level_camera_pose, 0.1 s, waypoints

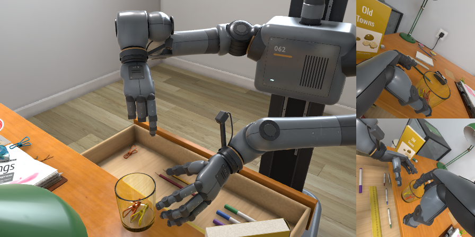R -75 389 645, 0 100 0, 16 0 -99, 46, tips 16 4 123, 27 89 125, 6 44 75, -13 40 66. L -22 482 513, -91 42 8, 9 0 100, 96, tips 17 13 122, 29 -104 124, 6 -107 124, -18 -107 121. Camera 1404, 0 51 86, 100 0 0
R481597411500600500516500401046t500500500i500500500m500500500r500500500 L494621378409542508509500600096t500500500i500500500m500500500r500500500

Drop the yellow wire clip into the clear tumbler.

R481596413501600500516500401046 L502617377410542509510500600096i500498499
